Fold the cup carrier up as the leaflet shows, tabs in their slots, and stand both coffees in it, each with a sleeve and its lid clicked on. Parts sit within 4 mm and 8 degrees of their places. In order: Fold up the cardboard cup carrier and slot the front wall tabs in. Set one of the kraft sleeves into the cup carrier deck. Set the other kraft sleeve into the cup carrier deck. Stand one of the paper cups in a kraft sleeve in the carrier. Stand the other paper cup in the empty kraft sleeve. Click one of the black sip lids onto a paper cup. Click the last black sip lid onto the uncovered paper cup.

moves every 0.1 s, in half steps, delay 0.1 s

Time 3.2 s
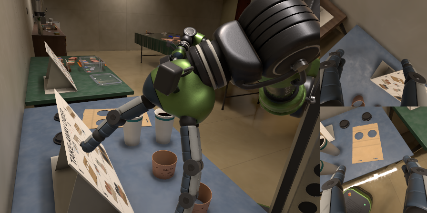C523 R508570535437577486483504598126t500425646i512574647m488574647e616544522 L494546305456583465416477550126t500575645i512426647m488426647e580541379

R502498501 L502498501
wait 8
R504500499500500502500t500501500i500499500m500499500 L503498505t500499500i500501500m500501500
R509498496507496504500t500502501i500498501m500498501 L505502530500506498500t500491500i500509500m500509500
R516496490517492508500t500509503i500494502m500494502 L505508561499512494500t500488500i500512500m500512500
R522492482526486514500t500502501i500499501m500499501 L505514594500520492500t500489500i500511500m500511500
R525490477532482519500t500507503i500494502m500494502 L507518618499526490500t500489500i500511500m500511500
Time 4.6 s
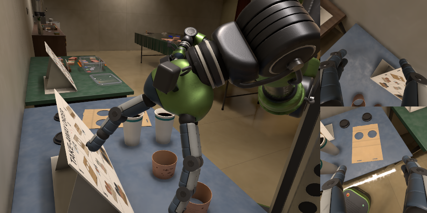C523 R509570534436576488481500598126t500428647i512572647m488572647e618544521 L494547310457583466418478552117t500568646i512434647m488434647e581542381

R529492476534480520500t500512503i500490503m500490503 L509522632499528488500t500489500i500511500m500511500
R529492476536480520500t500516504i500488503m500488503 L508522638498530486500t500489500i500511500m500511500
R531492476536480520500t500513502i500490502m500490502 L506524639500530485500t500489500i500511500m500511500
R529490474536482520500t500488495i500508496m500508496 L507524641500530485500t500489498i500511497m500511497
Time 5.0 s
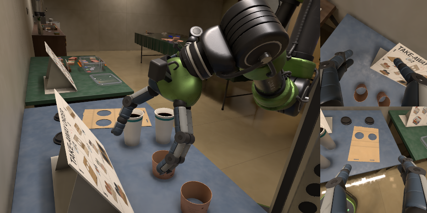C523 R513569531429570495471478593106t500440650i512563650m488563650e625546517 L495550331457586471425484565091t500554646i512447647m488447647e585545390

R530492474536482520500t500490497i500507498m500507498 L507524641501530487500t500489494i500511493m500511493
R529492474536480520500t500485495i500511496m500511496 L509524640501530487500t500488488i500512487m500512487
R531492476536480520500 L508524638500530485500t500490490i500507494m500507494
R529490476536480520500 L506524639500530485500t500492498i500505499m500505499
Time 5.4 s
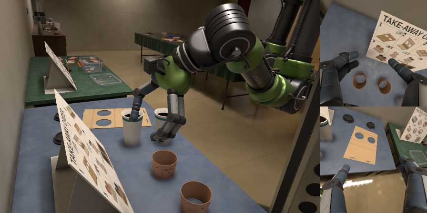C523 R518567526421562500466455583117t500433648i512567648m488567648e634547512 L495555355460589478437491577062t500540640i512462640m488462640e590547399

R529492476536480522500t500498499 L507524641500530485500t500496493i500503494m500503494
R529492476536480522500 L507524641501530487500t500496499i500504498m500504498
R530492474536480520500 L507524641501530487500t500501496i500500496m500500496
R530492474536482520500 L506524639501530487500t500499499i500500499m500500499
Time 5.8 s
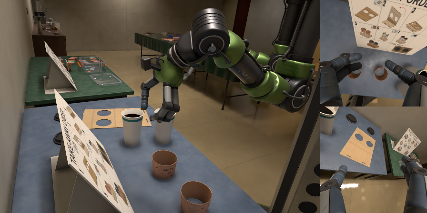C523 R522566522414551503463435566125t500428645i512571647m488571647e644547509 L496559379465592484450496587047t500532633i512468634m488468634e595547404

R529492474536482520500 L506524639501530487500t500493497i500505498m500505498
R529492476536480522500 L506524639501530487500t500500499i500500499m500500499
R529492476538480519500 L507524641500530485500t500497498i500503499m500503499
R529492476538480519500 L506524639500530485500t500504499i500498498m500498498
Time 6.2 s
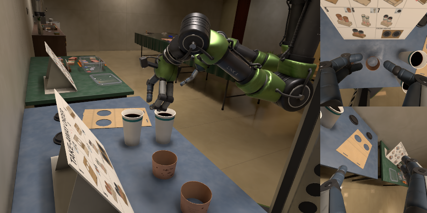C523 R526564518408540503466418546125t500428645i512571647m488571647e654547507 L497564403470595490466500594042t500529631i512470633m488470633e596547406

R529492476536482520500 L506524639502530485500
R529492476536482522500 L506522639503530487500
R529492476536480522500 L507524641503530487500
R527492477536480520500 L505524641501530487500
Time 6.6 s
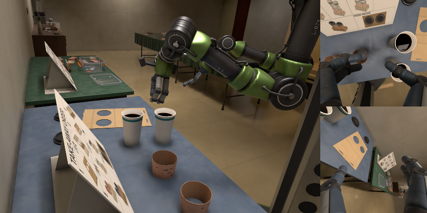C523 R531563514404529500472407523125t500428645i512571647m488571647e664545507 L498568427477597494483502599047t500532630i512469631m488469631e593547407

R524494480531484517500 L505524641501530487500
R518494483524488514500 L505524641501530487500
R514496488515492509500 L504524639500530485500
R509498494507496504500 L504524639500530485500
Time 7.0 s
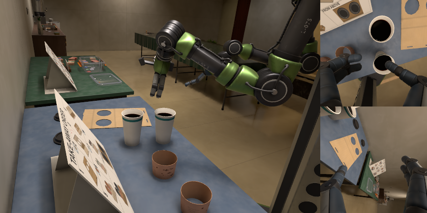C523 R535561510402519494481402503125t500428645i512571647m488571647e672542508 L498573451484599497501503600048t500533630i512468631m488468631e585546412

L504522639502530485500
L505522641503530487500
R502498500 L504522639503530487500
L505522633501528487500
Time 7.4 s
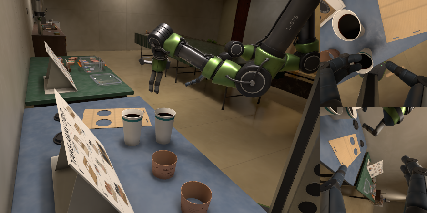C523 R535561509402518493482402499125t500428645i512571647m488571647e673542508 L499577475492600499519503598048t500533630i512468631m488468631e575543420

L504518614501524489500
L504514590502518491500
L504508555501512496500
L503504526
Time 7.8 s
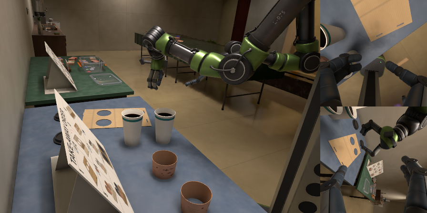C523 R535561510402518493482402499125t500428645i512571647m488571647e673542508 L500581496499600499533501594048t500533630i512468631m488468631e565537431

L502500508
hold
hold
hold
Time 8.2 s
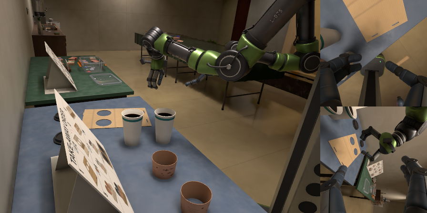C523 R536561509402517493483402499125t500428645i512571647m488571647e673542508 L500581499500600499536501593048t500533630i512468631m488468631e564536433

hold
L502498500
R503498497
L504496499
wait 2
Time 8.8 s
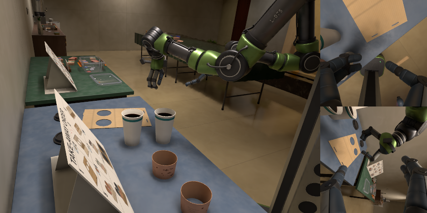C523 R536561509402518493482402499125t500428645i512571647m488571647e673542509 L500581499500600499536501593048t500533630i512468631m488468631e564536433

R502498500
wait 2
B501498502
B505493506
B511487513
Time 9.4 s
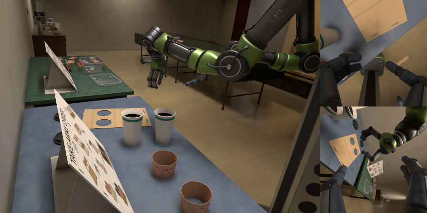C523 R536561509402517493483402499125t500428645i512571647m488571647e673542509 L500581499500600499536501593048t500533630i512468631m488468631e564536433

B518480521
B524473527
B529466533
B533462538
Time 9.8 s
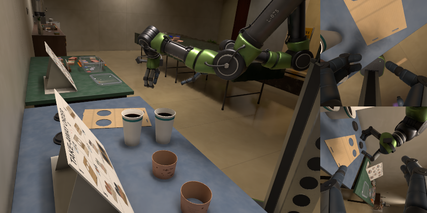C523 R529561513402517487483402498125t500428645i512571647m488571647e666542521 L494581500500600500530500595048t500533630i512468631m488468631e561536439

B537458543
B540454546
B542452549
B544450551
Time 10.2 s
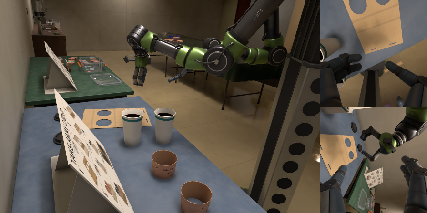C523 R513561521405517475483402496125t500428645i512571647m488571647e648542547 L479581505500600499517501598048t500533630i512468631m488468631e554536452

B546449552
B546449552
B544451551
B542453549
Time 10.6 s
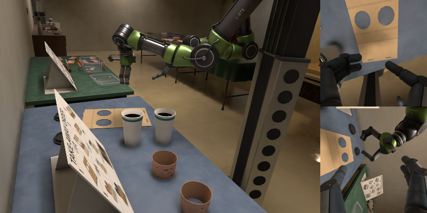C523 R491561528410517460484402493125t500428645i512571647m488571647e621542574 L461581507500600499502501600048t500533630i512468631m488468631e544536466

B539456546
B536459542
B531464536
B526469531
